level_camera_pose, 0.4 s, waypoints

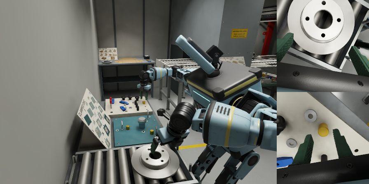R 43 566 1408, 0 100 -1, 86 0 -50, 40. L 107 453 591, -18 89 42, 91 0 40, 110. Base. Camera 622, 0 34 94, 100 1 0
R511642602500600499586500450040 L527613398482589542591500540110 B500500500

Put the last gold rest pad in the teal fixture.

R511651602500600500586500450040
